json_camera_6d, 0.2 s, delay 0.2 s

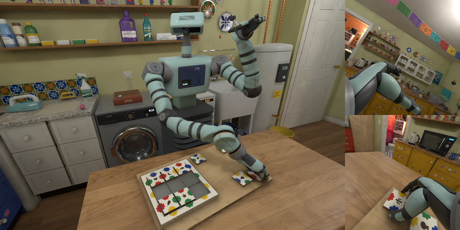R 327 225 602, 44 69 57, 53 31 -79, 33, tips 13 7 105, 13 70 106, 5 36 62. L 253 -323 558, -73 39 -55, -60 2 80, 81, tips 13 10 103, 18 -89 104, 3 -89 105. Camera 487, -5 -92 -40
{"right": {"position": [0.327, 0.225, 0.602], "rotation": [0.721, -0.653, 0.230, 0.534, 0.312, -0.786], "gripper": 0.033, "thumb": [0.013, 0.007, 0.105], "index": [0.013, 0.070, 0.106], "middle": [0.005, 0.036, 0.062]}, "left": {"position": [0.253, -0.323, 0.558], "rotation": [-0.322, -0.920, -0.222, -0.597, 0.016, 0.802], "gripper": 0.081, "thumb": [0.013, 0.010, 0.103], "index": [0.018, -0.089, 0.104], "middle": [0.003, -0.089, 0.105]}}

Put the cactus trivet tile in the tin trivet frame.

{"right": {"position": [0.326, 0.214, 0.597], "rotation": [0.721, -0.654, 0.227, 0.530, 0.310, -0.790], "gripper": 0.016, "thumb": [0.014, 0.024, 0.103], "index": [0.014, 0.054, 0.104], "middle": [0.005, 0.036, 0.058]}, "left": {"position": [0.253, -0.323, 0.558], "rotation": [-0.323, -0.920, -0.222, -0.597, 0.016, 0.802], "gripper": 0.081, "thumb": [0.013, 0.010, 0.103], "index": [0.018, -0.089, 0.104], "middle": [0.003, -0.089, 0.105]}}
